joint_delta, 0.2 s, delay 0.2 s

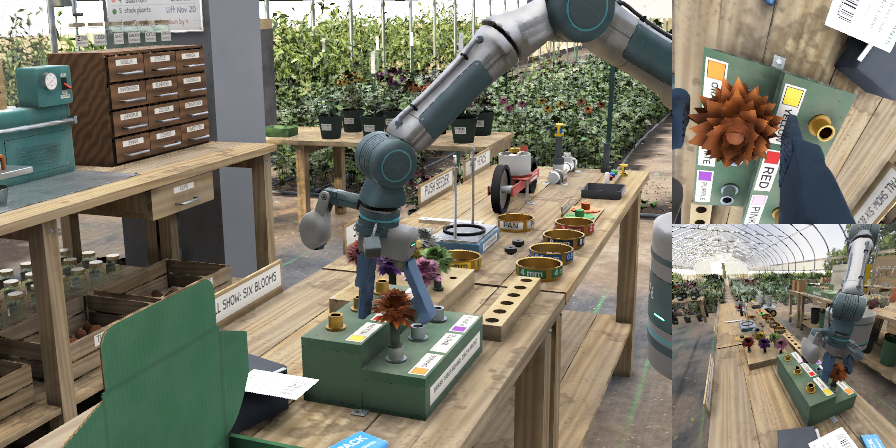R joints -20 53 78 -9 44 138, 683 212 149, 13 -7 -99, 92 -37 14, 90. Torso joints 271. Base. Camera 642 1566 613, 6 -97 -23, -100 -6 -3

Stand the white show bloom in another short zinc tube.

R512446512507540479499 B500500500
